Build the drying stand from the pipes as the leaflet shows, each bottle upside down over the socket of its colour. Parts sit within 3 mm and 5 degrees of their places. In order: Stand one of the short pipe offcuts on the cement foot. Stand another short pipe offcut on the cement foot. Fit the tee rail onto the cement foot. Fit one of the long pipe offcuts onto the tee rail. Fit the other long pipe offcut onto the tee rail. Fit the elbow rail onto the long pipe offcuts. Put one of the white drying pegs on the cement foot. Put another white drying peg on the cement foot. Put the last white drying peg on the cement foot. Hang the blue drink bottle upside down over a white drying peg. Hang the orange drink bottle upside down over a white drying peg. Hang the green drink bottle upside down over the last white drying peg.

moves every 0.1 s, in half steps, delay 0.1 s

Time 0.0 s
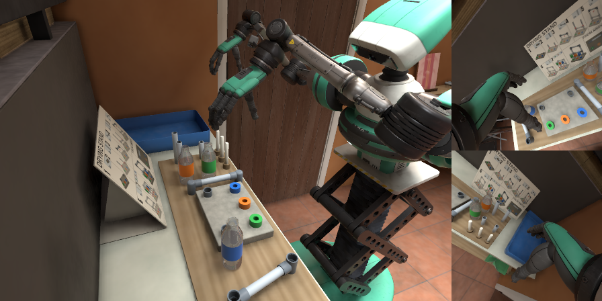C530 R504572538499600499408499462096t515488623i521606624m504606625r487607622l472604602e580582572 L507571413500600500592500539096t515512623i521394624m504394625r487393622l472396602e585552364

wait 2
R499500498
R497504495
R494506492497500499500
R492510488e491508495
R490512485496500497500e486510493
R489512481497500499500e488508494
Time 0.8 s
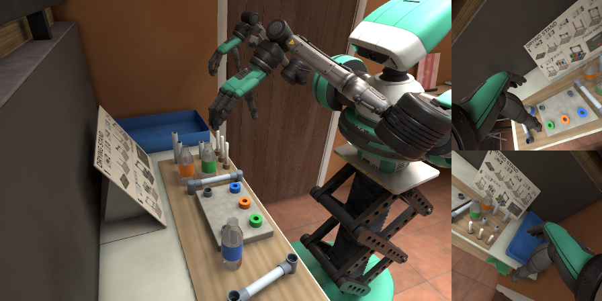C530 R502573537500600498407499462096t515488623i521606624m504606625r487607622l472604602e580583572 L507572413500600500592500539096t515512623i521394624m504394625r487393622l472396602e585552364

R485516478495502498500e492506497
R484516475495502498500e486508493
R484520470495500498500e483508492
R481518465495500498500e480508490
R481524460495500498500e480510490
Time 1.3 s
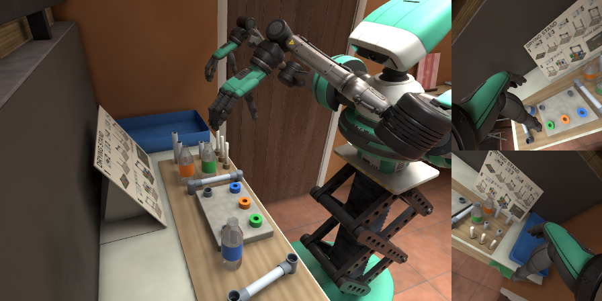C530 R499577531502600494407499462096t515488623i521606624m504606625r487607622l472604602e576584570 L507571413500600500592500539096t515512623i521394624m504394625r487393622l472396602e585552364

R480520458495500498500e480506490
R480522454495500498500e480506490
R479520450495500498500e476506487
R481520447e476506487
R483520446497498499500e473506484
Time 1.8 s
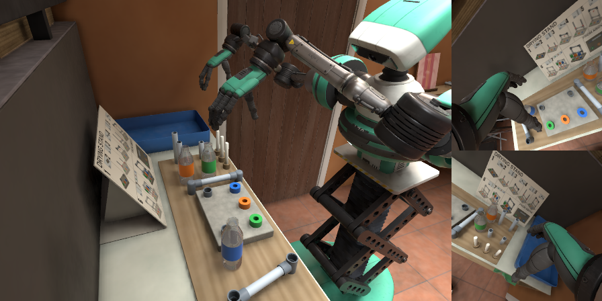C530 R494583519504599490407500462096t515488623i521606624m504606625r487607622l472604602e571586567 L507572413500600500592500539096t515512623i521394624m504394625r487393622l472396602e585552364

R482520444e473500486
R484518443497498499500e473498484
R484518443e473494484
R487516444500498500500e472496482
R488516446e475494485
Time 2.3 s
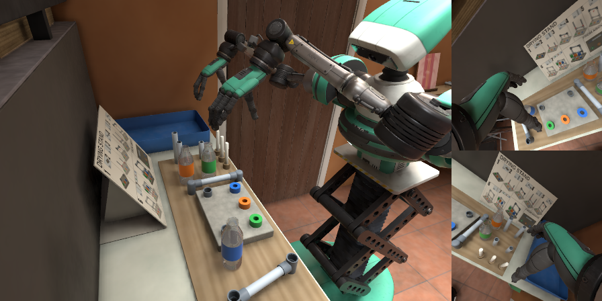C530 R489588505506599489408501461096t515488623i521606624m504606625r487607622l472604602e564585564 L507571413500600500592500539096t515512623i521394624m504394625r487393622l472396602e585552364

R490516447501500502500e478490486
R490516451503500501500e479486488
R492514455503500501500e481484489
R492514460504500503500e485484492
R494514463504502503500e488480494
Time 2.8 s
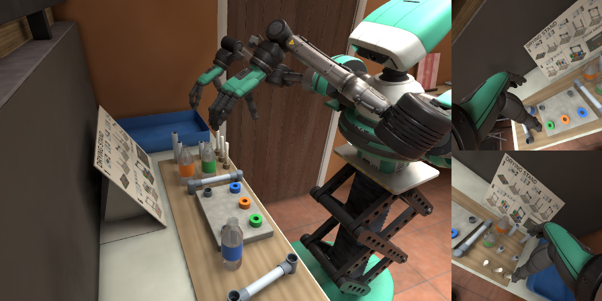C530 R486592492506599491408502460096t515488623i521606624m504606625r487607622l472604602e558583560 L507572413500600500592500539096t515512623i521394624m504394625r487393622l472396602e585552364

R496514469504502503500e488480493
R494510474504502503500e491480495
R495512476504502503500e490480494
R495512480504502503500e494482496
R495510485504502503500e494484496
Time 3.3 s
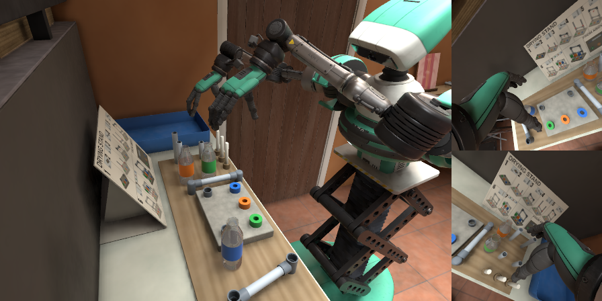C530 R485595484503600495408501461096t515488623i521606624m504606625r487607622l472604602e555578558 L507572413500600500592500539096t515512623i521394624m504394625r487393622l472396602e585552364

R495508489504504503500e497484499
R497510493504504503500e496486497
R497508495504502503500e496486497
R497508495503502501500e496488497
R498504496503502501500e496490497
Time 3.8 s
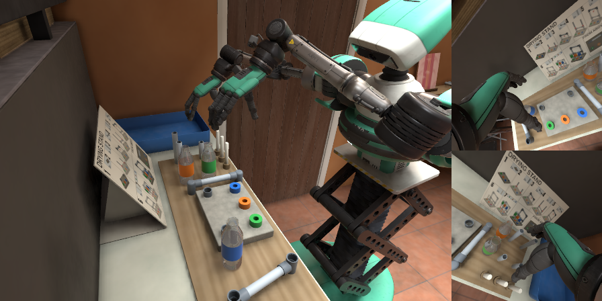C530 R484597481501600498407500463096t515488623i521606624m504606625r487607622l472604602e554574558 L507572413500600500592500539096t515512623i521394624m504394625r487393622l472396602e585552364

R497502499e500492500
R500504500e500496500
R500500500501502502500e499496498
hold
hold
